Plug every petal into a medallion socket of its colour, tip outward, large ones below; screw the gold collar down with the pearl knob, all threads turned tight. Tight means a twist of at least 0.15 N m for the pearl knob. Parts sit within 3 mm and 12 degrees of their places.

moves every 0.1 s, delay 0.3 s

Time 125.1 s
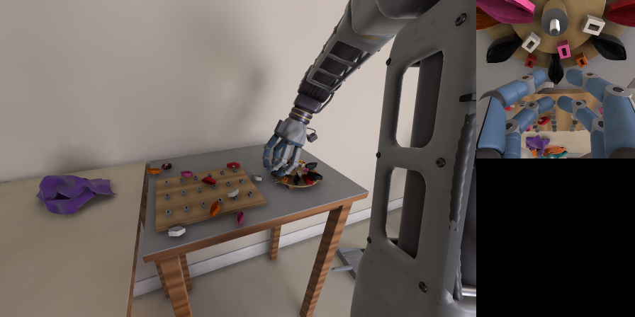C528 R526573376461591486534500406023t519481646i518520646m482511644r482488644e541481297 E481528

R473499499502452497500m500503501
R471501499503448497500t500499501
R472501500503448498500
R473500501503448499500
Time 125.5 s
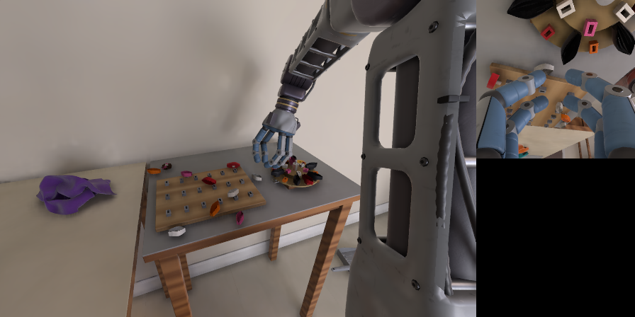C528 R516570375479593469582500443022t518481647i518519646m482518646r482481646e536484303 E481528

R473501501504448500500
R473500502504448501500
R473500503504447501500
R474500504504447501500
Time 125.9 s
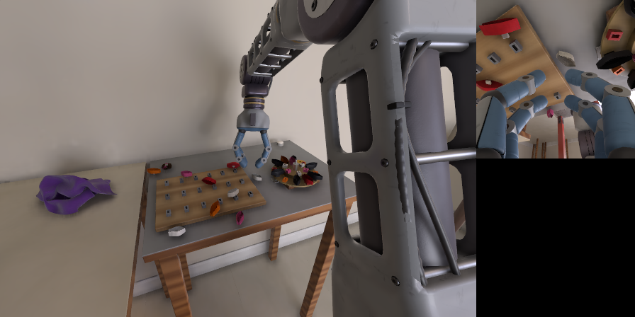C528 R505570375505595468599500517023t518480647i518519646m482519646r482481647e526486307 E481528

R474500504503448502500
R473501506502448503500
R472500507502448504500
R472500507501448504500
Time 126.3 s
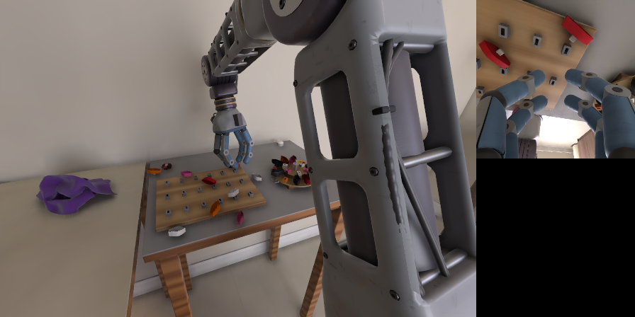C528 R495570378522596484558500582023t518480647i518519646m482519646r482481647e518486305 E481528

R471500507500447504500
R470500508500447504500
R469500509499448503500
R468500508498448503500
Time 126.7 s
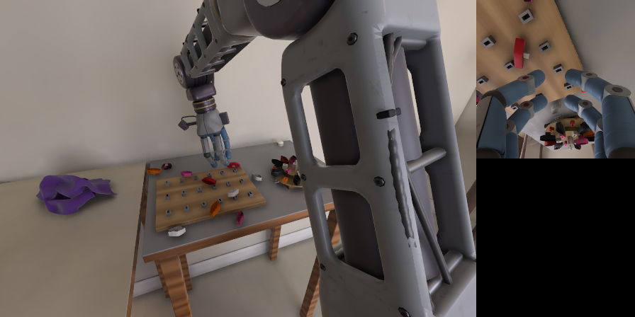C528 R484571381522598501493500600023t518480647i518519646m482519646r482481647e515485301 E481528

R466501508498447503500
R465500507497447503500
R464501507496447502500
R464501505496448501500
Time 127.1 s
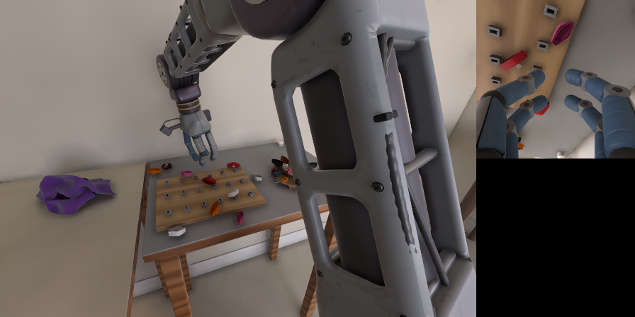C528 R468571386509599512419500559023t518480647i518519646m482519646r482481647e512486301 E481528

R463501504497448500500
R463501503497447500500
R463501502496447499500
R463501500497447498500
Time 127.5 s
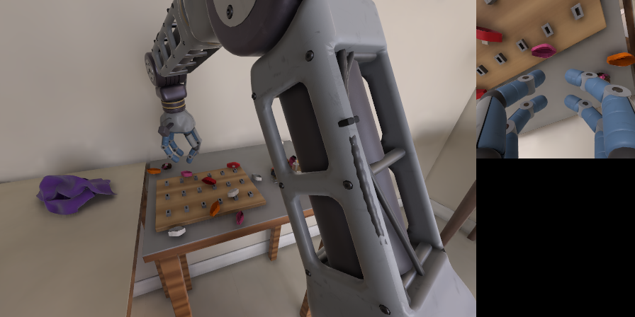C528 R454571388500599510400501495023t518480647i518519646m482519646r482481647e506489305 E481528

R463501499497447497500
R465502498498448497500
R467506497498451497500
R475508497499462497500
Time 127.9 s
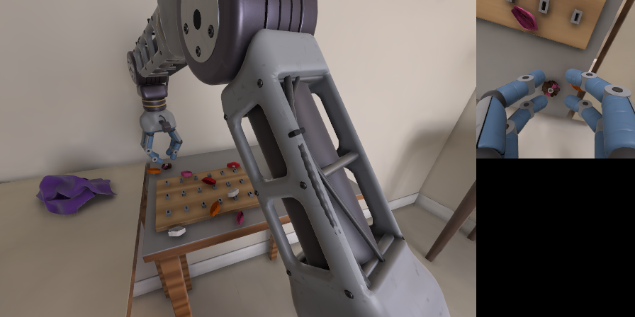C528 R436571388497600502440500420023t518480647i518519646m482519646r482481647e497497312 E481528

R483510498500474498500
R492506499500487499500
R497503499500496500500
hold
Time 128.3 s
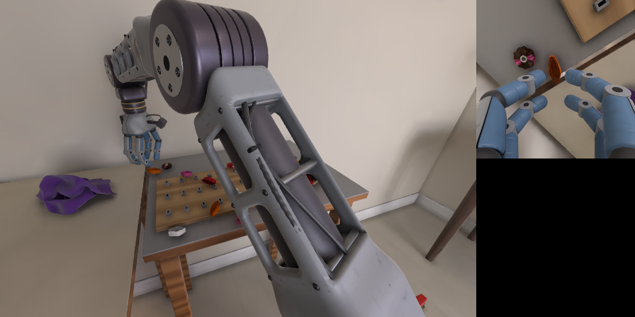C528 R426575387500600500486500401023t518480647i518519646m482519646r482481647e489504316 E481528

hold
R500505501500500500500t500499500i500502500m500502500r500498500
R499510502t500497500i500503500m500503500r500497500
R498514502500499500500
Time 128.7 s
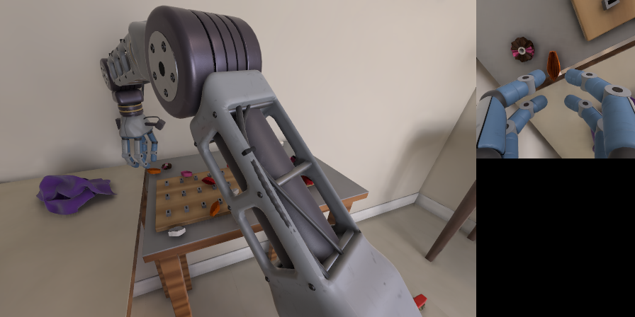C528 R426575387500600500487500401023t518480647i518519646m482519646r482481647e488504316 E481528

R498514501
R499512500
R500508500
hold
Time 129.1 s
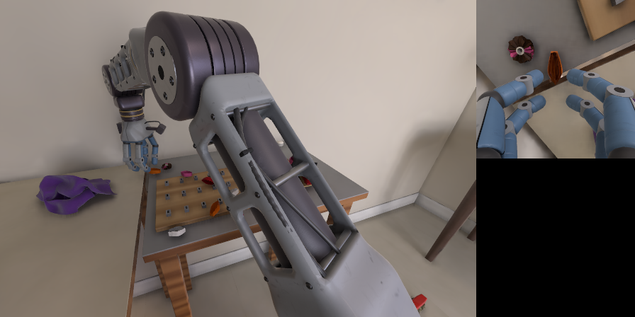C528 R425580388500600500488500401028t518478647i518522646m482522647r482478647e487506317 E481528

R500501500
hold
hold
Rt500504500i500497500m500497500r500504500
